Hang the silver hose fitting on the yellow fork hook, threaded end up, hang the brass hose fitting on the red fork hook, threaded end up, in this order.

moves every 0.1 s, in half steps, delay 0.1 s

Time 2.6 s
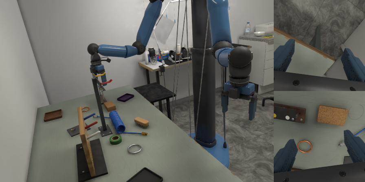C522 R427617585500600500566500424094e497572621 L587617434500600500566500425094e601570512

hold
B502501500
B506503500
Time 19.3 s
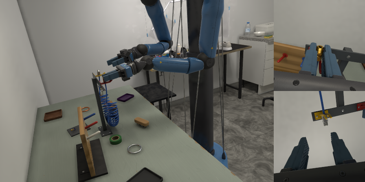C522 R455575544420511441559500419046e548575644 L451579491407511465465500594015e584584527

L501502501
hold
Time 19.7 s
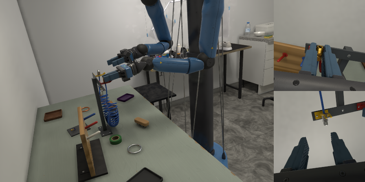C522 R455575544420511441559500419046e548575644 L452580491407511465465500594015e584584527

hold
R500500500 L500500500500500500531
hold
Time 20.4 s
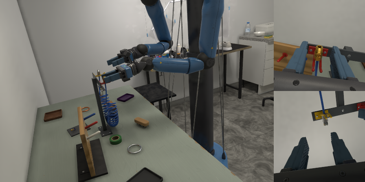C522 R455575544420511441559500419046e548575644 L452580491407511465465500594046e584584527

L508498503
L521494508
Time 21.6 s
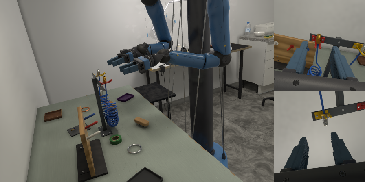C522 R455575544420511441559500419046e548575644 L474575499407511465465499594046e606584530

hold
hold
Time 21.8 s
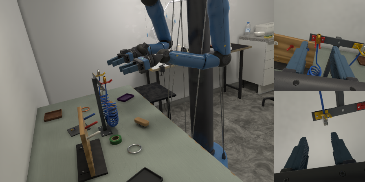C522 R455575544420511441559500419046e548575644 L474575499407511465465499594046e606584530

hold
hold
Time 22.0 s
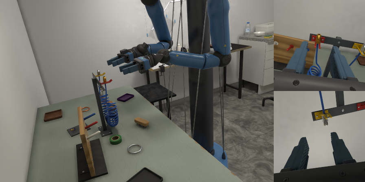C522 R455575544420511441559500419046e548575644 L474575499407510465465499594046e606584530

hold
hold
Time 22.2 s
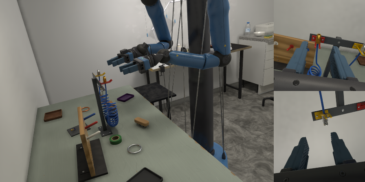C522 R455575544420511441559500419046e548575644 L474575499407510465465499594046e606584530

hold
hold
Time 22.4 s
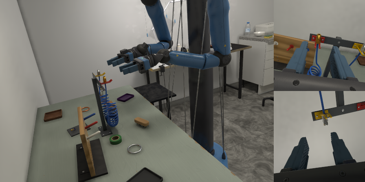C522 R455575544420511441559500419046e548575644 L474575499407510465465499594046e606584530

done
